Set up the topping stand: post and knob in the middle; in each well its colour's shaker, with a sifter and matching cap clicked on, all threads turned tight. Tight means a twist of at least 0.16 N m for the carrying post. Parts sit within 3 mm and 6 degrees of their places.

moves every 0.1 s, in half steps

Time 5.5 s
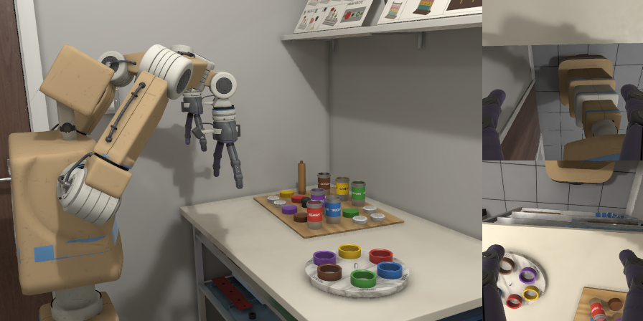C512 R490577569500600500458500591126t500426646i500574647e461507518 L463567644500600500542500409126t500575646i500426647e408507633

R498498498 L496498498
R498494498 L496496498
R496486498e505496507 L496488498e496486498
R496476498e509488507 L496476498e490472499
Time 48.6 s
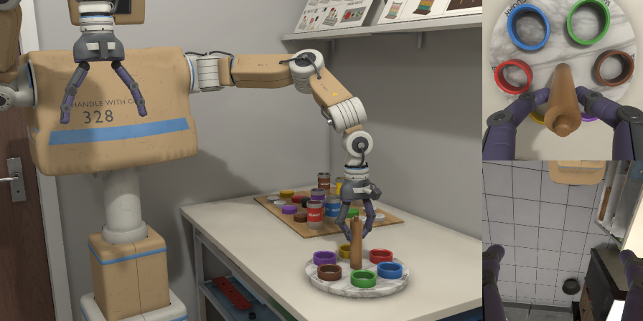C512 R436525495500600500588500548126t500426646i500574647e385459518 L569614555500600500410500457023t500520645i500481646e545513595

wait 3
L498492502
hold
hold
L498492502500496500500t500485495i500523491
L498492502500490500500t500501500i500501500
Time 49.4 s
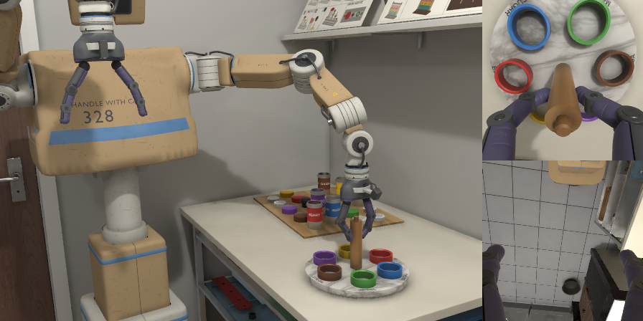C512 R436525495500600500588500548126t500426646i500574647e385459518 L569614555500600500411500455023t500521645i500481646e545513595

L496492502500472498500t500502500i500498500
L496494502500448498500t500503500i500496500
L496496502500418500500t500504500i500494500
L496498502500396500500t500505500i500493500
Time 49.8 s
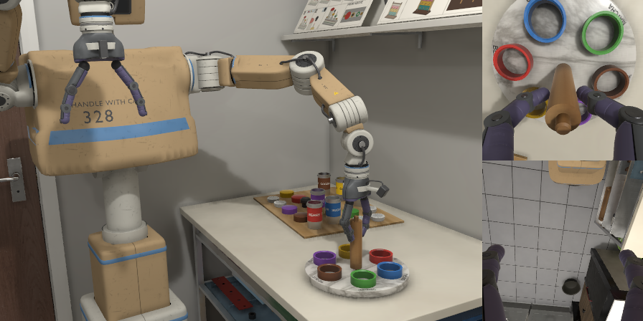C512 R436525495500600500588500548126t500426646i500574647e385459518 L569614555500600500434500424031t500525646i500477647e545515596

L496496502500386500500t500503500i500496500
L496496503500386500500
L496498503500382500500
L496498502500384500500
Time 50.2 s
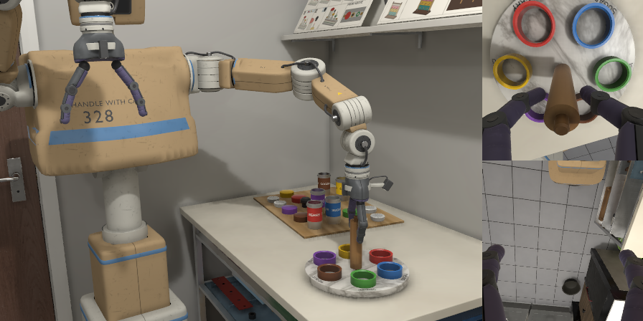C512 R436525495500600500588500548126t500426646i500574647e385459518 L569614555500600500516500401038t500528646i500473647e545519597

L496496502500386500500
L496496503500384500500
L496496503500386500500
L496496502502386500500
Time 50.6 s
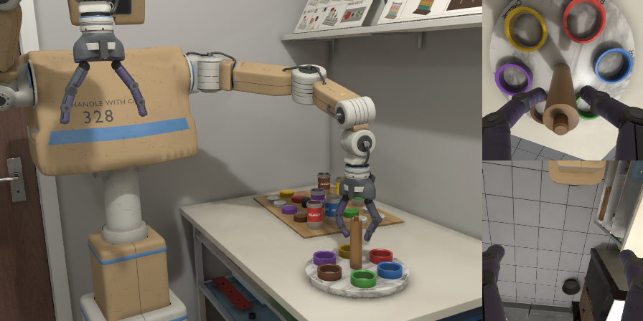C512 R436525495500600500588500548126t500426646i500574647e385459518 L570614555500600500586500448038t500528646i500473647e545522598

L496496502502382500500e494508487
L494496501500382500500
L496496502500382498500e497500496
L496496503500384500500
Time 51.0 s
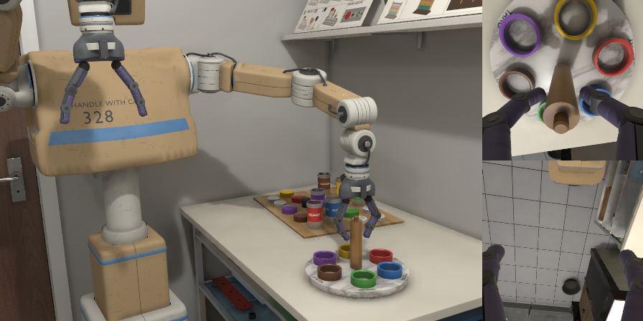C512 R436525495500600500588500548126t500426646i500574647e385459518 L570614555500600500594500535038t500528646i500473647e545523598

L496494502500386500500e497498492
L496496502500384500500
L496496502500384500500e497502494
L496498503500386500500e499498492
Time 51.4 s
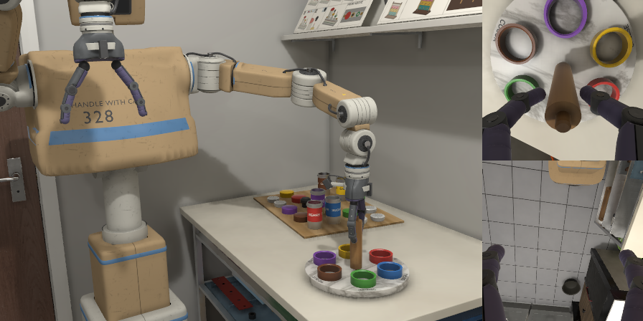C512 R436525495500600500588500548126t500426646i500574647e385459518 L569614555499600500535500594038t500528646i500473647e545523598

L496496502500382498500
L496494502500382500500e497502492
L496496503500382500500
L496496502500384500500e495500495
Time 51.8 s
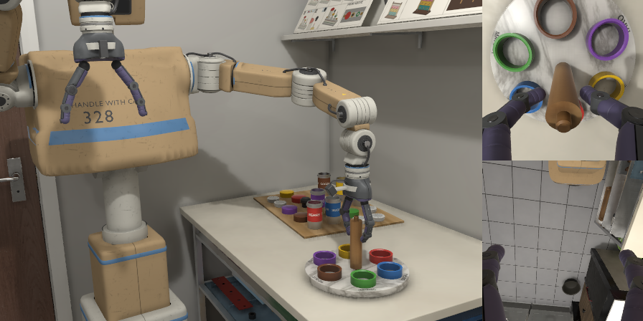C512 R436525495500600500588500548126t500426646i500574647e385459518 L569614554500600500450500587038t500528646i500473647e545524598

L496498503500386500500
L496496502500396498500e497502494
L496496503500436498500
L496494502500478500500
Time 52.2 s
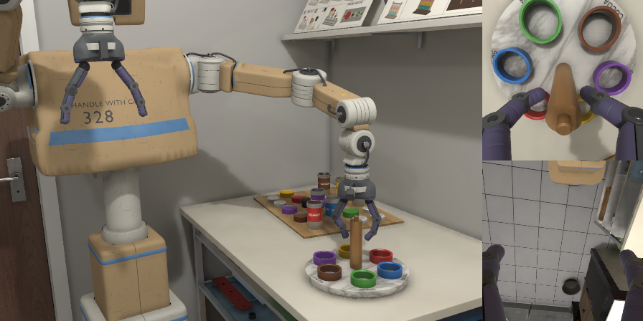C512 R436525495500600500588500548126t500426646i500574647e385459518 L569614555501600500406500534038t500528646i500473647e545524598

L496496502
hold
Lt500496500i500505500
hold
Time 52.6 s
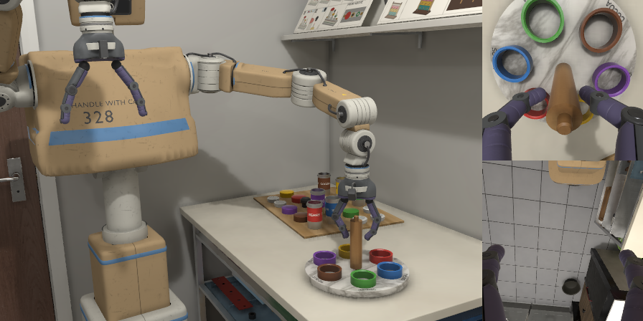C512 R436525495500600500588500548126t500426646i500574647e385459518 L570614555500600500405500532034t500526646i500475647e545524598

Lt500496500i500505500
Lt500496500i500505500
Lt500496500i500505500
Lt500501500i500505500
Lt500495498i500508497
Lt500483494i500524490
Lt500472488i500536480
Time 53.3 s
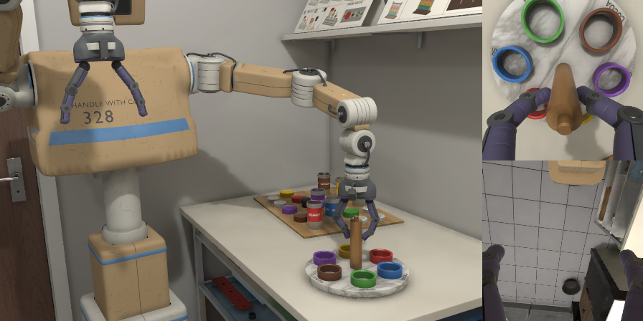C512 R436525495500600500588500548126t500426646i500574647e385459518 L569614555500600500405500533023t500521646i500481646e545524598

Lt500470486i500539477
L496496502498504500500i500540476
L496494502498528500500
L496494502500556500500
L498494502500586500500
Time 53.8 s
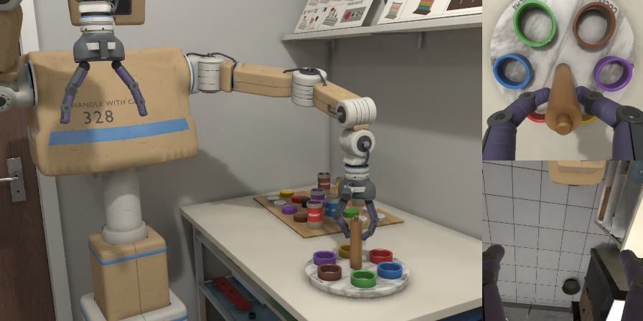C512 R436525495500600500588500548126t500426646i500574647e385459518 L569614555500600499411500546023t500521645i500481646e545523598

L498494502500606500500
L496494502500612498500
L498494502500616498500
L498496504500616500500e497482488
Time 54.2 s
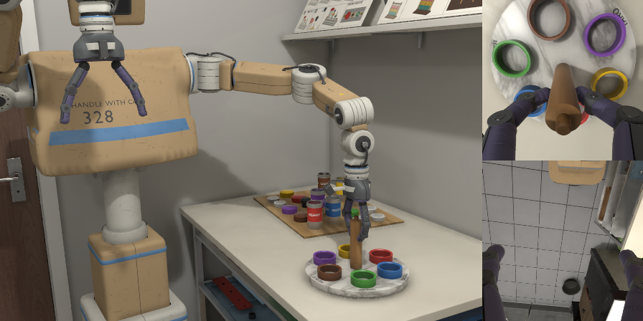C512 R436525495500600500588500548126t500426646i500574647e385459518 L569614554500600500481500598023t500521645i500481646e546521598

L498494502500616500500
L498494502500616500500
L498494502500616500500
L498496502500618500500
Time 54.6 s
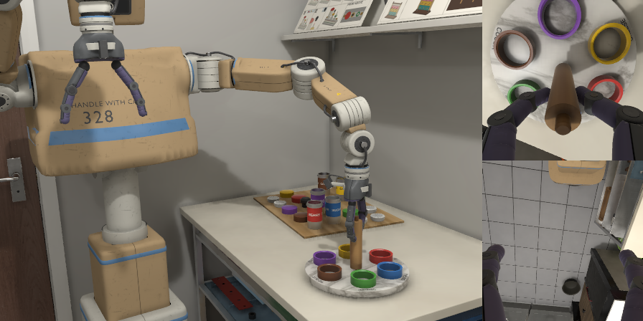C512 R436525495500600500588500548126t500426646i500574647e385459518 L569614555499600500562501578023t500520645i500481646e545517597

L498494502500618500500
L498494502500616498500e497498490
L498496502500616498500
L498494502500618500500e495504493
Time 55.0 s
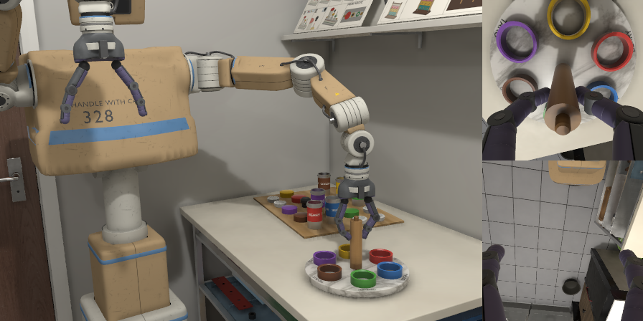C512 R436525495500600500588500548126t500426646i500574647e385459518 L569614555500600500600500500023t500520645i500481646e545515596

L498494502500616500500
L498494502500614500500e497506494
L498494500500616500500
L498494502498616500500e498502498
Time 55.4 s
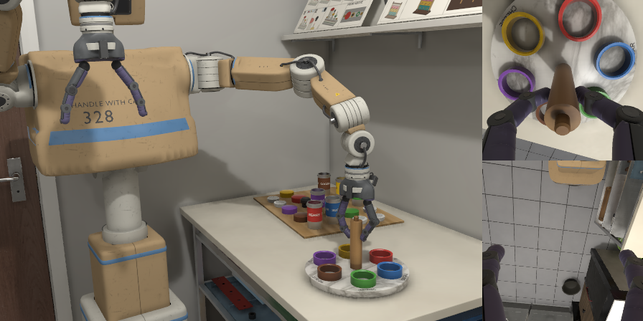C512 R436525495500600500588500548126t500426646i500574647e385459518 L569614555499600501565501424023t500520645i500481646e545516595

L498494502498620500500
L498494502500618498500e499504494
L498494500500616498500
L498494500500616500500e497504494
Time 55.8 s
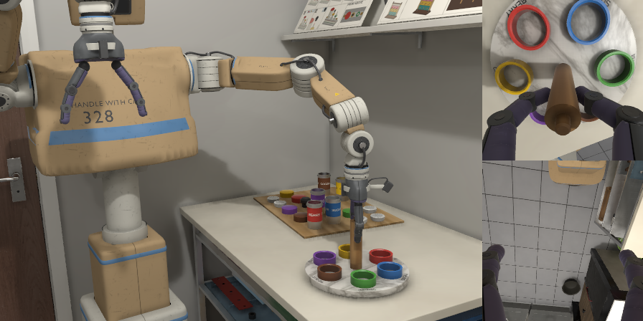C512 R436525495500600500588500548126t500426646i500574647e385459518 L569614555500600501481501402023t500520645i500481646e545515596

Re506500503 L496494500500616500500
L496494502498614500500
L498496502498604500500
L496494502500562500500
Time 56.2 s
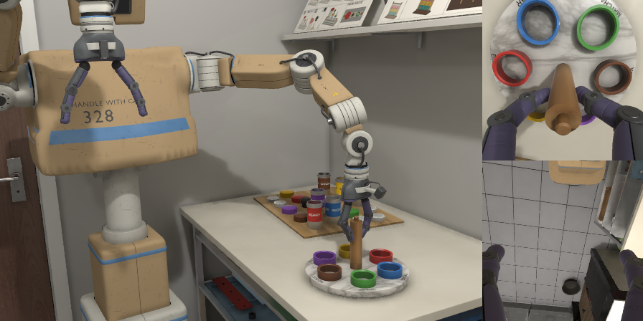C512 R436525495500600500588500548126t500426646i500574647e385459518 L569614555500600500415500448023t500520645i500481646e545513595

L496494502500522500500
L498494502500504500500
hold
hold
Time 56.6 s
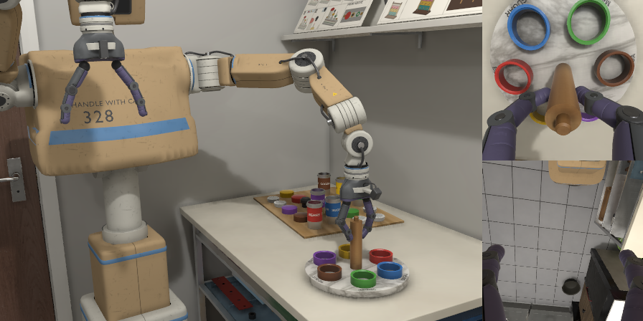C512 R436525495500600500588500548126t500426646i500574647e385459518 L569614555500600500410500457023t500520645i500481646e545513595

L496494502500496500500t500478491i500532484
L496494502500490500500t500492497i500512496
L496494502500470500500t500501500i500499500
L496496502500448500500t500503500i500497500
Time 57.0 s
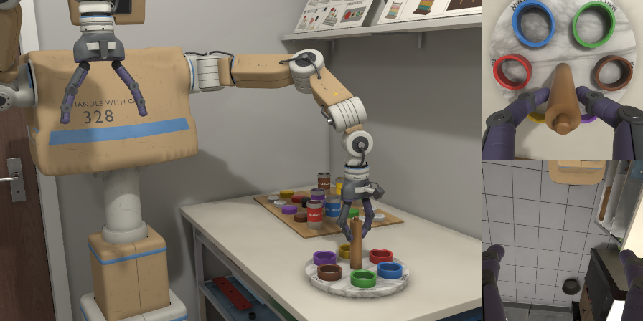C512 R436525495500600500588500548126t500426646i500574647e385459518 L569614555500600500418500442026t500522646i500479647e545513595

L498496502500418500500t500505500i500496500
L496496502500396500500t500506500i500494500
L496496502500388500500i500494500
L496498503500386500500t500501500i500496500
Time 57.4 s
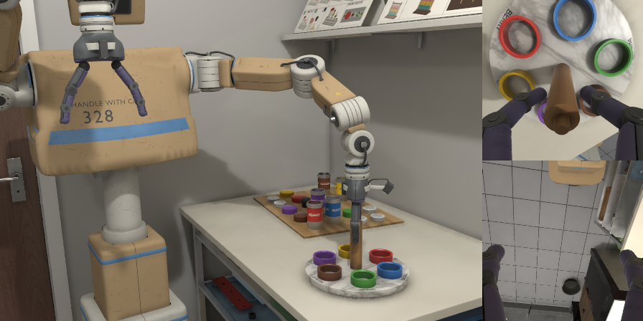C512 R436525495500600500588500548126t500426646i500574647e385459518 L569614554500600500482500402038t500528646i500473647e545516596

L496498503500382498500i500499500
L496496502500382498500
L496496502500386500500
L496496502500384500500
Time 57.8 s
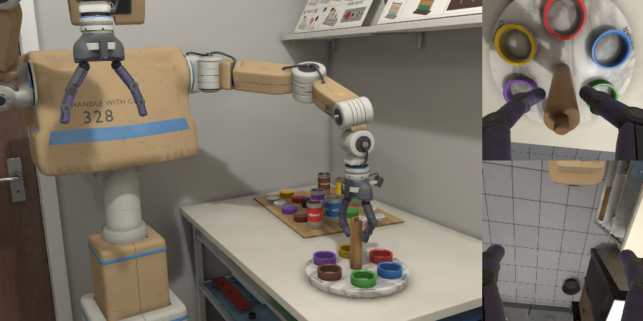C512 R436525495500600500588500548126t500426646i500574647e385459518 L569614555500600500564500423038t500527646i500473647e546520597

L496496502500384500500
L496496502500384500500
L496496502500386500500e495508491
L496496503500382500500
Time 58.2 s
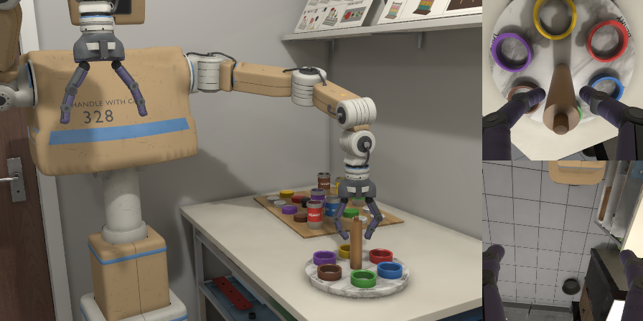C512 R436525495500600500588500548126t500426646i500574647e385459518 L570614555500600500600500501038t500527646i500473647e545523598

L496496502500386500500e495506493
L496498502500384500500e497500488
L496496502500384500500
L496494502500382500500e497500492
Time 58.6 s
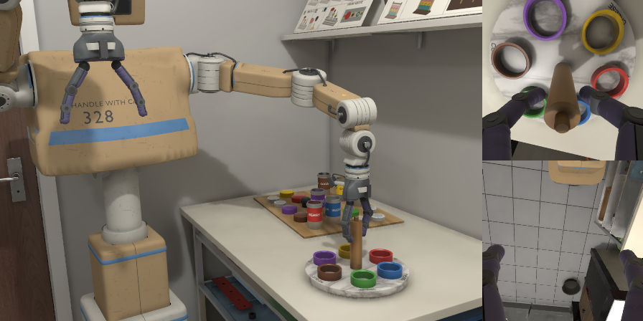C512 R436525495500600500588500548126t500426646i500574647e385459519 L570614555500600500563500577038t500527646i500473647e545524598

L496496503500382500500
L496496502500382500500e495502495
L496496503500386500500e497500496
L496496502500384500500e497498492
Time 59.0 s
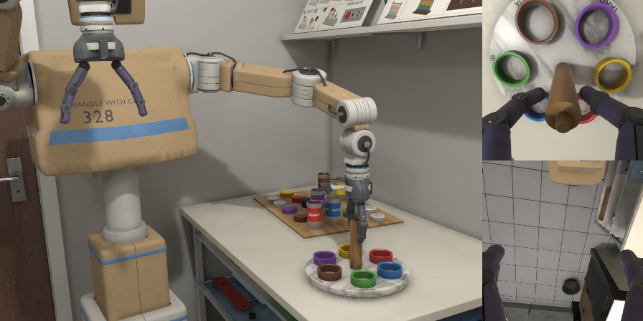C512 R436525495500600500588500548126t500426646i500574647e385459518 L569614555500600500480500598038t500527646i500473647e545524598

L496496502500384500500
L496496502500384498500e497502496
L496496503500382498500
L496496502500390500500
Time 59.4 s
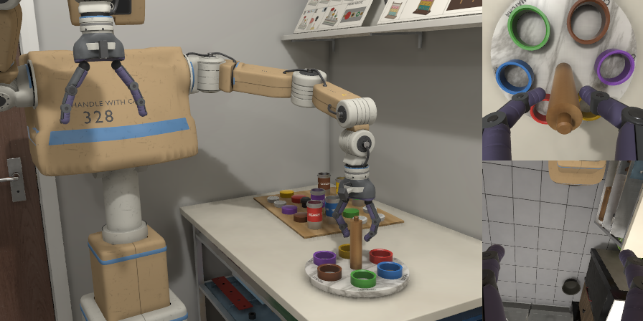C512 R436525495500600500588500548126t500426646i500574647e385459518 L569614555500600500412500548038t500527646i500473647e545524598

L496498503500412500500
L496496502500442500500
L496496502500472500500
hold
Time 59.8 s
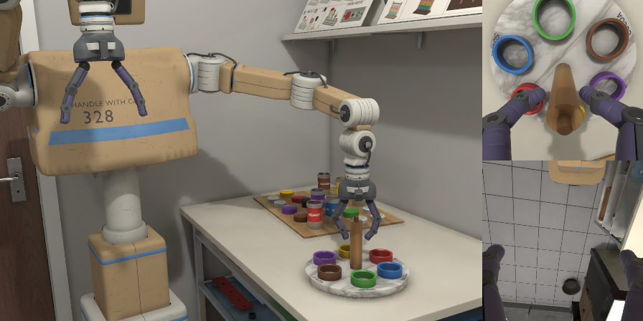C512 R436525495500600500588500548126t500426646i500574647e385459518 L569614555500600500401500513038t500527646i500473647e545526598

hold
hold
hold
L496496503
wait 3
Lt500496501i500505500
hold
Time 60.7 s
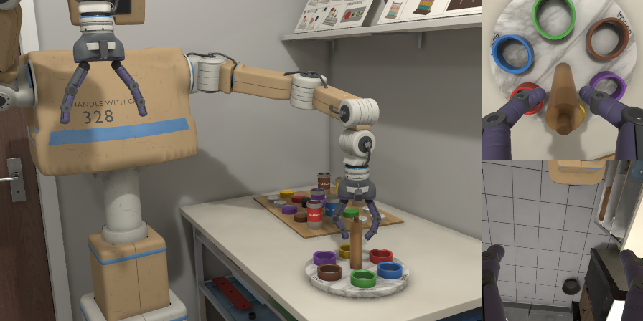C512 R436525495500600500588500548126t500426646i500574647e385459518 L569614555500600500401500513036t500526646i500474647e545526598

Lt500496500i500505500
Lt500494500i500505500
Lt500494500i500505500
Lt500499500i500505500
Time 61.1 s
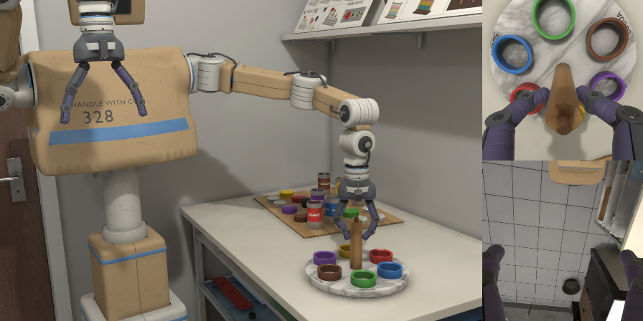C512 R436525495500600500588500548126t500426646i500574647e385459518 L569614555500600500401500513027t500522647i500479647e545526598

Lt500494497i500509497
Lt500482492i500525489
L496498502t500471486i500538479
Lt500469485i500540476
L496496502498514498500
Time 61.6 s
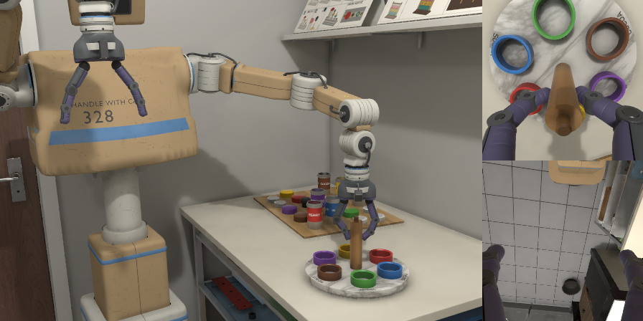C512 R436525495500600500588500548126t500426646i500574647e385459518 L569614555500600500401500513023t500520646i500481646e545526598

L496496502498540500500
L498496502500570500500e499484488
L498496502500598500500
L496496502500612500500
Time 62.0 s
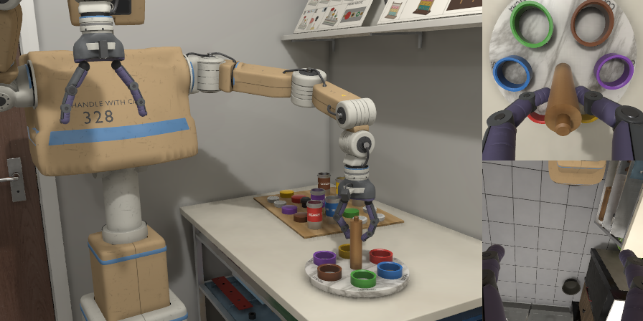C512 R436525495500600500588500548126t500426646i500574647e385459519 L569614555500600500419500559023t500520646i500481646e545524598

L498496502500616500500
L498496502500618500500
L496496502500616500500
L496496502500616500500
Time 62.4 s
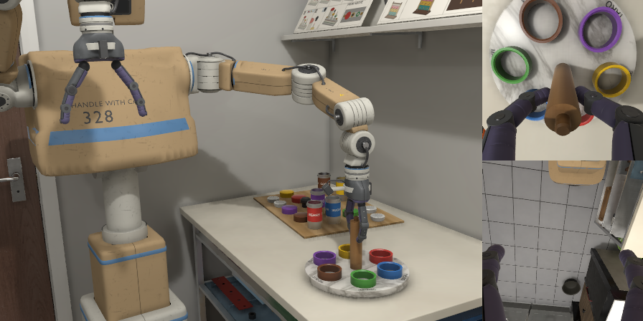C512 R436525495500600500588500548126t500426646i500574647e385459519 L569614555500600500493500600023t500520646i500481646e545521597

L498496502500618500500
L498496502500618500500
L498496502500618500500e494480485
L498496502500618500500
